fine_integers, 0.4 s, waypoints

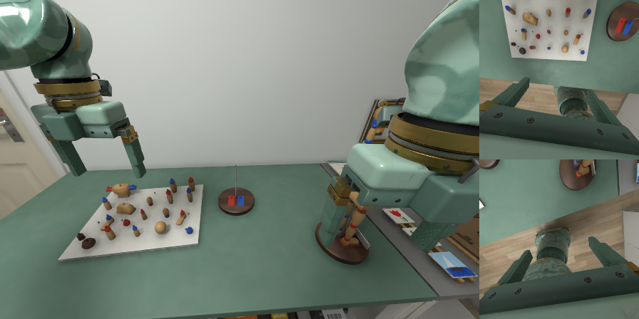R 379 -161 263, 0 0 -100, 0 -100 0, 110. L 485 266 281, 0 0 -100, 0 -100 0, 110. Base. Head 3 30. Camera 231 5 457, 86 5 -50, 5 -100 0
37889,-16092,26259,31410,6,-25,11000,48462,26604,28132,31412,24,-14,11000,0,0,0,530,5235

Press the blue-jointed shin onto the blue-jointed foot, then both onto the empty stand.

37875,-16130,26262,31412,6,-16,11000,48455,26561,28155,31414,23,8,11000,4152,2497,-1592,529,5235
